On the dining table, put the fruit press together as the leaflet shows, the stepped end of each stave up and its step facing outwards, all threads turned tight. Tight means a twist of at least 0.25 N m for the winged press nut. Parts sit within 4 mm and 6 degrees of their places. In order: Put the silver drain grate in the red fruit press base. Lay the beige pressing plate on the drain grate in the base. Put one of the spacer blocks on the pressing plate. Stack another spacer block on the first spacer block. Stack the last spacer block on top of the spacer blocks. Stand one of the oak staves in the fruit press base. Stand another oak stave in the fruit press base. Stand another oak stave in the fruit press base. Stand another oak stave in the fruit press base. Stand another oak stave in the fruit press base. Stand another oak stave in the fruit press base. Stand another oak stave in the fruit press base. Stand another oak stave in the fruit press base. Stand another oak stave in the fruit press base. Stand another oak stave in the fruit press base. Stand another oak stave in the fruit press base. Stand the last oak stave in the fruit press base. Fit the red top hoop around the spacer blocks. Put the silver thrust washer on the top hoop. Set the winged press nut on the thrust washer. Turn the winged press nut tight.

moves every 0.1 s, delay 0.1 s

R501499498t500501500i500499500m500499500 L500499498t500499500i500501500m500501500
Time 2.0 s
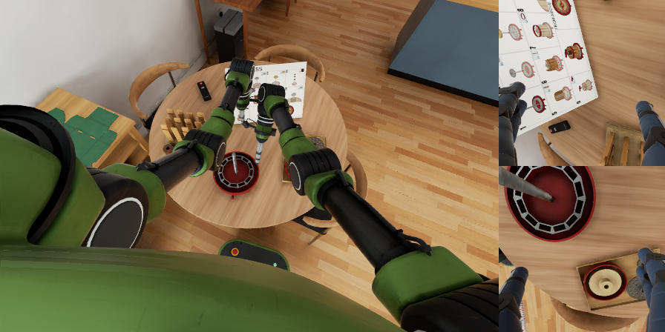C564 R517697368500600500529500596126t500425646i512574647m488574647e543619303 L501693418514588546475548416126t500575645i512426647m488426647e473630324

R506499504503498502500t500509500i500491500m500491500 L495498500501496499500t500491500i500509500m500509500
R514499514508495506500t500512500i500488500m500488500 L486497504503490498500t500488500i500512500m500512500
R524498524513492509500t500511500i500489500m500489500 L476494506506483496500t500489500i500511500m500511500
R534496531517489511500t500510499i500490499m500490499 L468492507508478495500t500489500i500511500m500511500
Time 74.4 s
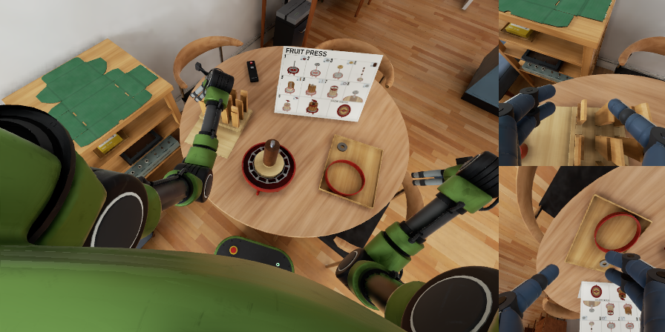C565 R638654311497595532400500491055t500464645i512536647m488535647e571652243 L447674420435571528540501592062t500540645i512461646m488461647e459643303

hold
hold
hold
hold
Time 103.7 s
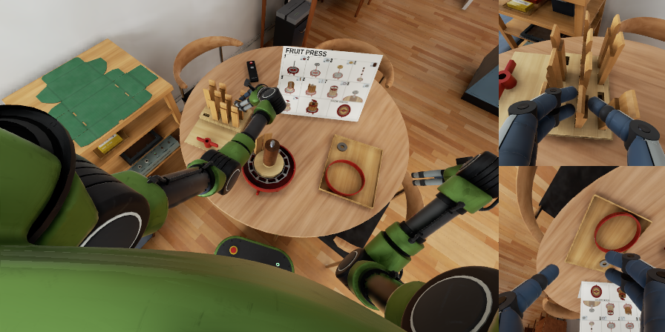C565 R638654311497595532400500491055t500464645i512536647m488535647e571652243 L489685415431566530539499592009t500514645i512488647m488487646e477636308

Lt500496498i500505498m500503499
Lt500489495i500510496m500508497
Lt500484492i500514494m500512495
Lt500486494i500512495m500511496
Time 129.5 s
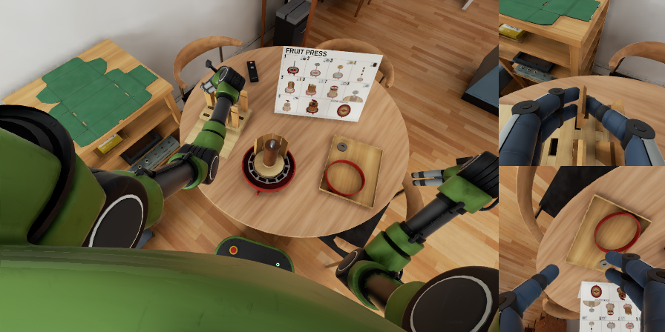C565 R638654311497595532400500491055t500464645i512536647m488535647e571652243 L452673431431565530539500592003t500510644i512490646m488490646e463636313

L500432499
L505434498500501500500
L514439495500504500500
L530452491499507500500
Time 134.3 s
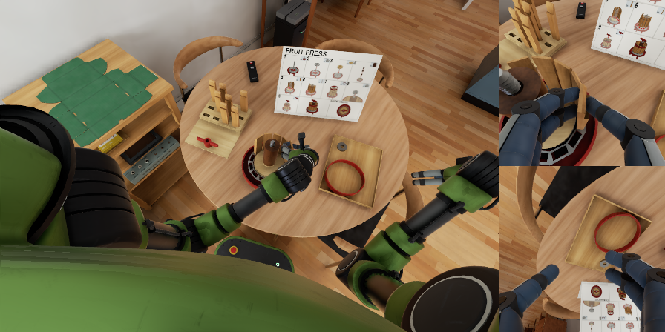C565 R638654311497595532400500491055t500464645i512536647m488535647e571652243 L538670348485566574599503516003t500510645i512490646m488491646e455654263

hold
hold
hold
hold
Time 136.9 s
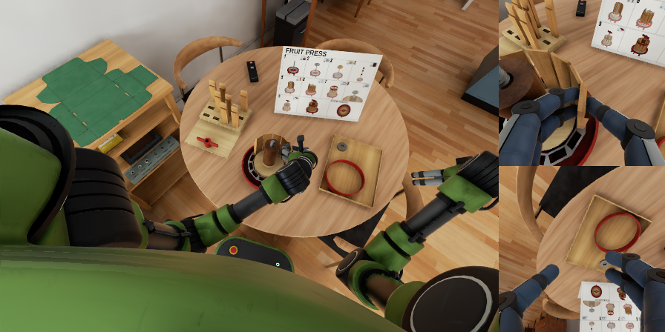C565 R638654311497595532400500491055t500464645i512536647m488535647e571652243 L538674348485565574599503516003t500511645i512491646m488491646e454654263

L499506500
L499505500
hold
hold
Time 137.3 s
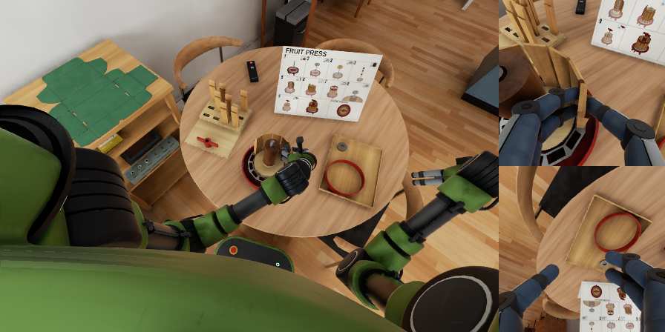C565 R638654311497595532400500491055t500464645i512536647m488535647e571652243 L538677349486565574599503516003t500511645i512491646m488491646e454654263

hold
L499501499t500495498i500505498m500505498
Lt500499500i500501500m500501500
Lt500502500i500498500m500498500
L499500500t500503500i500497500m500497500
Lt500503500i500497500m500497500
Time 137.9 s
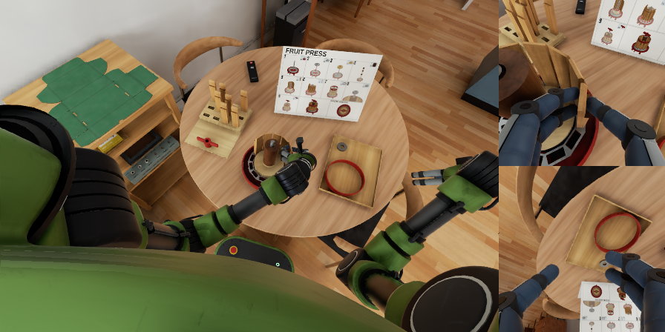C565 R638654312497595532400500491055t500464645i512536647m488535647e571652244 L538677349486565574599503516007t500513645i512489646m488488646e454654263

L499497499
L499490496t500502500
L500481493t500501500m500499500
L501471489t500501500i500499500m500499500
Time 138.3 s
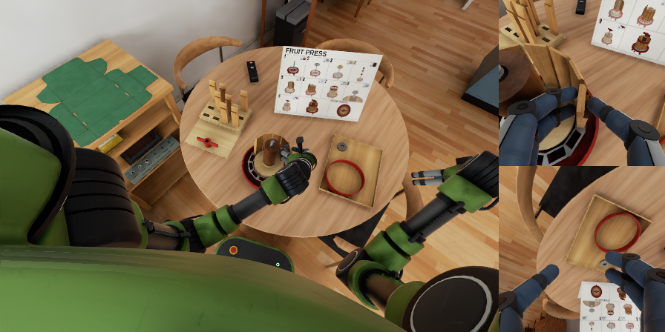C565 R638654311497595532400500491055t500464645i512536647m488535647e571652243 L538675348486565574599503516011t500515645i512487646m488486646e454654263

L502462489500499500500i500498500m500498500
L500454497500495500500t500501500
L497450511499491500500
L491455530499488499500
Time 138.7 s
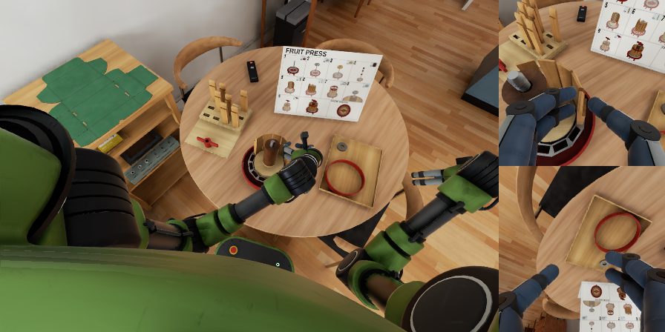C565 R638654311497595532400500491055t500464645i512536647m488535647e571652243 L539661346483566573598503520014t500516645i512485646m488485646e459654265

L485465546499487499500
L478477556499487499500
L474485560499487500500
L471492560500488499500
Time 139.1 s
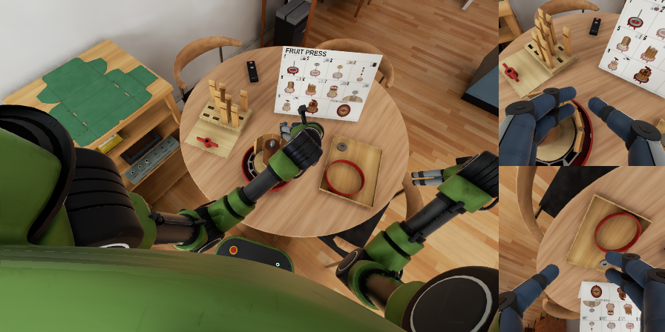C565 R638654312497595532400500491055t500464645i512536647m488535647e571652243 L532651363473567569594502535014t500516645i512485646m488485646e468651273

L469496560500488499500
L467499559500488499500
L465501558500487499500
L463504557500487499500
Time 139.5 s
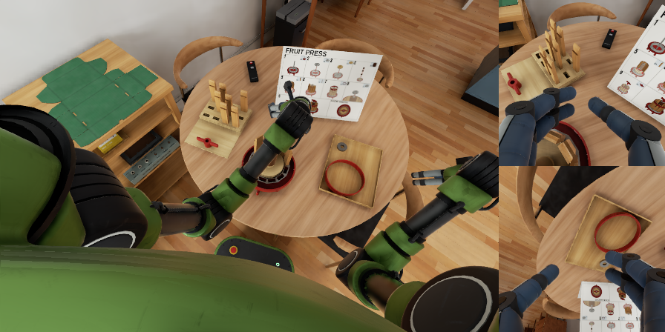C565 R638654311497595532400500491055t500464645i512536647m488535647e571652243 L522651383464568564588502548014t500516645i512485646m488485646e472649283

L461506556500487499500
L459508554500488499500
L458509552500488499500
L457511550500488499500
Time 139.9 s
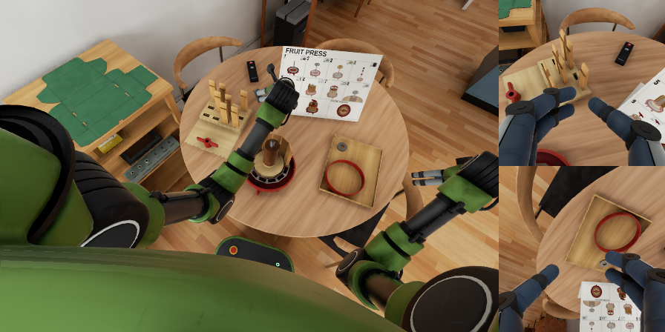C565 R638654311497595532400500491055t500464645i512536647m488535647e571652243 L509653402455569557580501560014t500516645i512485646m488485646e473645293

L456512549500487499500
L454513548500487499500
L452515546500487499500
L451517544500488499500
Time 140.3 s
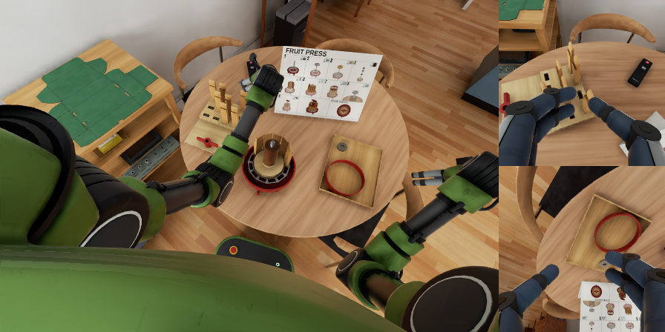C565 R638654311497595532400500491055t500464645i512536647m488535647e571652243 L496657416449569551571501570014t500516645i512485646m488485646e472642301

L450518542500488499500
L452520538500488499500
L454522534500489499500
L460524527500490499500
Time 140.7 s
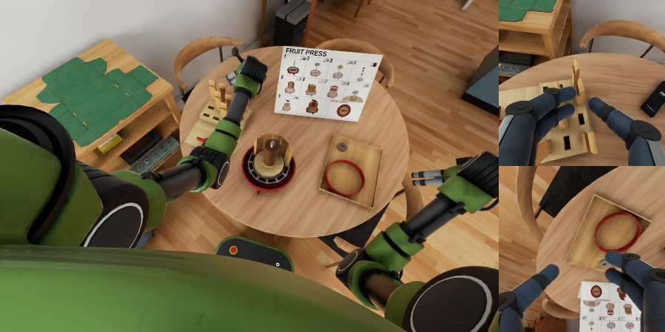C565 R638654311497595532400500491055t500464645i512536647m488535647e571652243 L479664430442570542560501580014t500516645i512485646m488485646e470636311

L468526520500492499500
L480526511501495499500
L490524505501497499500
L496517500
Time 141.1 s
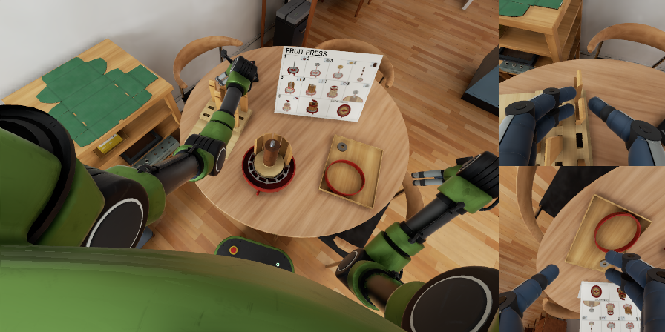C565 R638654311497595532400500491055t500464645i512536647m488535647e571652243 L469674437440571537552500585014t500516645i512485646m488485646e468631318

hold
hold
hold
hold
L501503501t500503500i500497500m500497500
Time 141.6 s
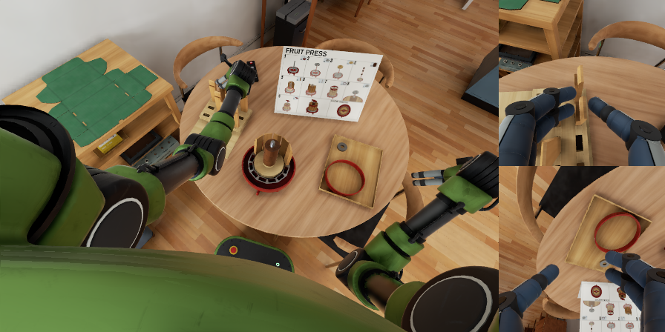C565 R638654311497595532400500491055t500464645i512536647m488535647e571652243 L469676437440571537552500586014t500516645i512485646m488485646e468631319

L502507502
L502511502
L500512500
L499513499
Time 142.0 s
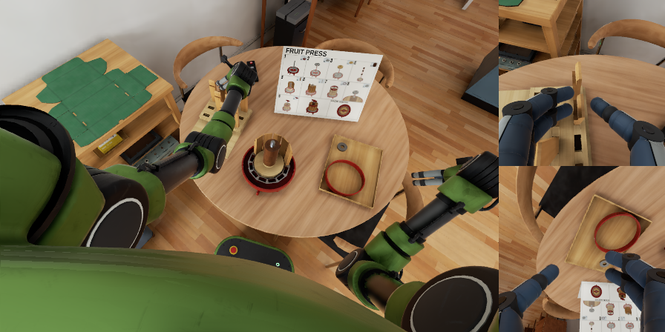C565 R638654311497595532400500491055t500464645i512536647m488535647e571652243 L470679438440571537552500586020t500519645i512482646m488482646e468630320

L499513498
L498514497
L498513496
L498513496
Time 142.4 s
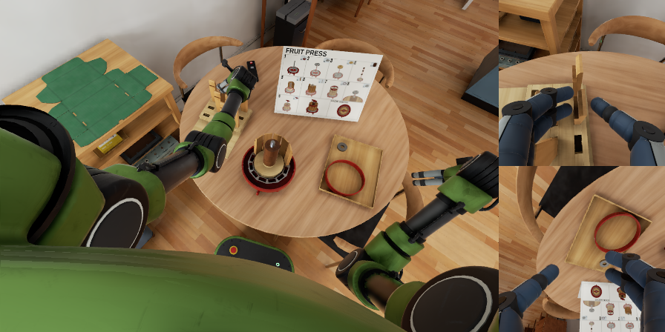C565 R638654311497595532400500491055t500464645i512536647m488535647e571652243 L469684437440571537552500586020t500519645i512482646m488482646e468630320

L499511497
L499508498
hold
hold
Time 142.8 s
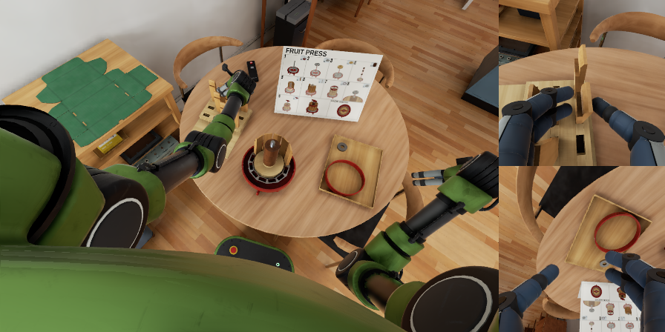C565 R638654311497595532400500491055t500464645i512536647m488535647e571652243 L469687437440571537552500586020t500519645i512482646m488482646e468630320

hold
Lt500497500i500503500m500504500
L499500499t500496500i500504500m500505500
Lt500496500i500504500
Lt500496500i500504500m500505500
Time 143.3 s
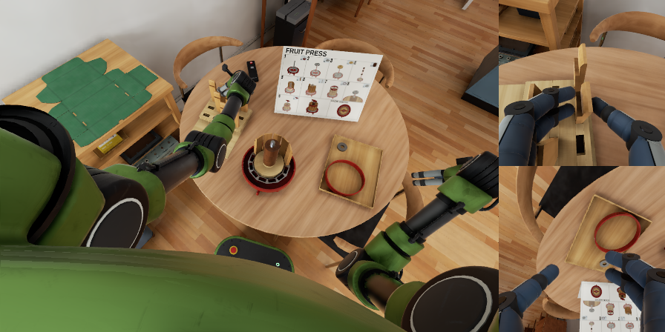C565 R638654311497595532400500491055t500464645i512536647m488535647e571652243 L469688437440571537552500585013t500516645i512485646m488486647e468630320

Lt500496500i500504500m500505500
Lt500501500i500504500m500500499
Lt500495498i500503499m500505498
Lt500484492i500511495m500513494
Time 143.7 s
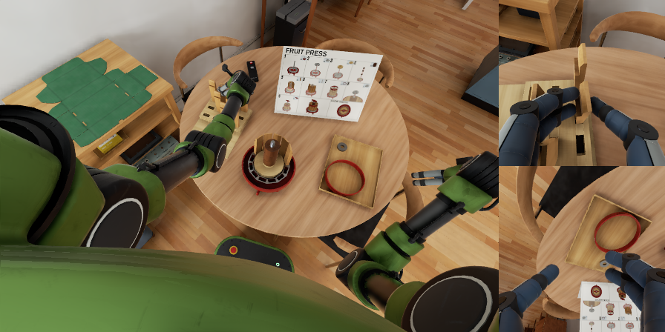C565 R638654311497595532400500491055t500464645i512536647m488535647e571652243 L469688437440571537552500585009t500515645i512489646m488487646e468630320

Lt500474486i500517491m500521491
Lt500474485i500519490m500523489
L500494499t500474485m500525488
L500486499
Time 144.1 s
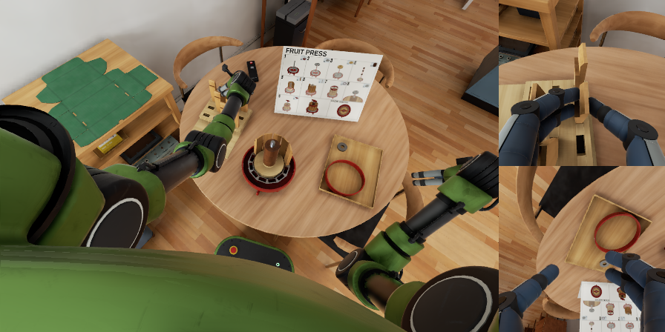C565 R638654311497595532400500491055t500464645i512536647m488535647e571652243 L469688437440571537552500586005t500511643i512491645m488487646e468630320

L500474499t500475486
L499463499
L499451500
L499441499
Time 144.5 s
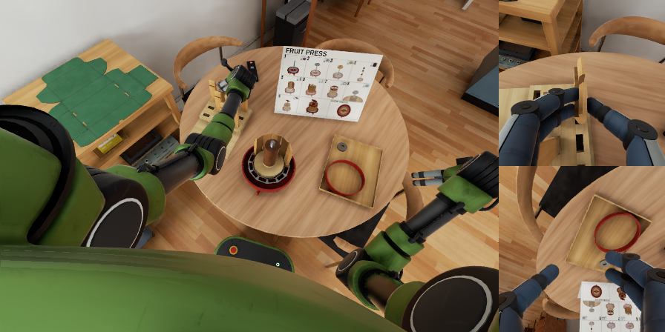C565 R638654311497595532400500491055t500464645i512536647m488535647e571652243 L469677437440571537552500585005t500511643i512491645m488487646e468631318

L499436495503499499500
L497434487508498498500
L495439475512497496500
L494444462515497495500
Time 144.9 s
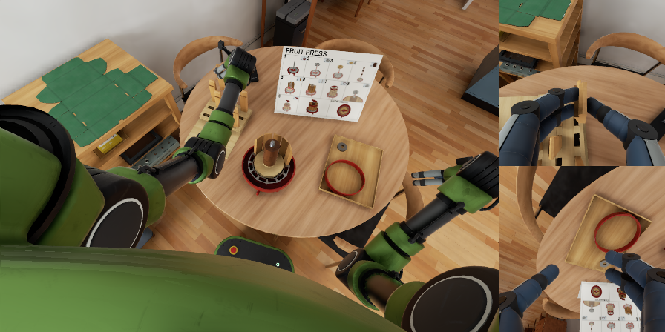C565 R638654311497595532400500491055t500464645i512536647m488535647e571652243 L469659435441570540551495586005t500511643i512491645m488487646e468633317

L494453449515498495500
L496461440513498495500
L499469435511499496500
L501476432508500496500m500526487
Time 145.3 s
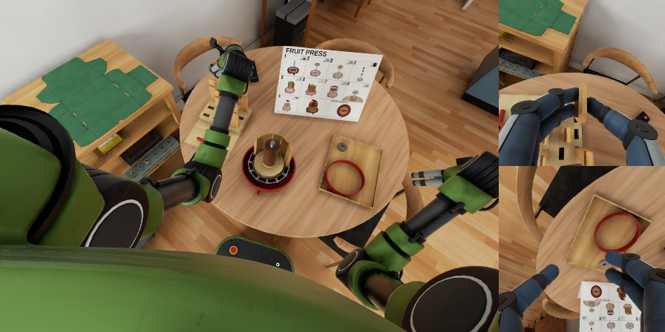C565 R638654311497595532400500491055t500464645i512536647m488535647e571652243 L468642416445566551548476584005t500511643i512491645m488487646e464645299

L504483430506501497500
L507489429504502497500
L511495429501504498500
L514500430499505499500
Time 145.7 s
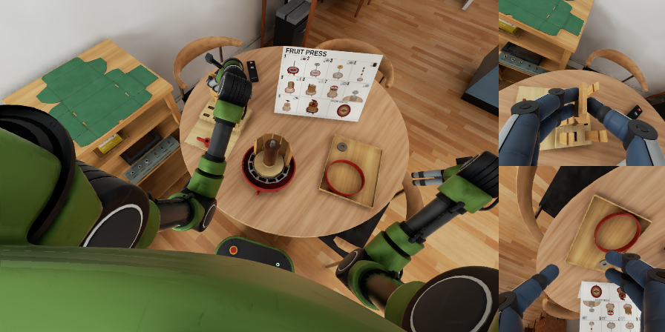C565 R638654311497595532400500491055t500464645i512536647m488535647e571652243 L470637393449565556550469581005t500511643i512491645m488487646e459651280

L517505431497507500500
L520509432496508500500
L523513434494510501500
L526517436493511502500
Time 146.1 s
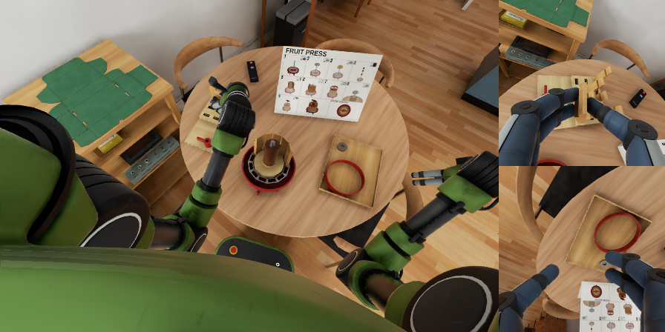C565 R638654311497595532400500491055t500464645i512536647m488535647e571652243 L476638373453566558556471578005t500511643i512491645m488487646e454654268

L529522438491512504500
L532526441490514506500
L534530444489515508500
L536533448489515509500
